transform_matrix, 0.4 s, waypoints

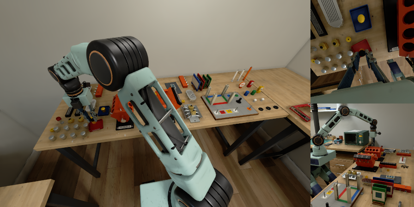R 445 408 879, -1 -1 -100, 0 -100 1, 22. Base. Camera 0 123 1393, 70 -11 -71, -15 -99 0
matrix: 1.000 -0.001 -0.012 0.445 -0.001 -1.000 -0.008 0.408 -0.012 0.008 -1.000 0.879; gripper: 0.022
base: 0.000 0.000 0.000

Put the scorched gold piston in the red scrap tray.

matrix: 1.000 -0.001 -0.010 0.446 -0.001 -1.000 -0.007 0.407 -0.010 0.007 -1.000 0.846; gripper: 0.013
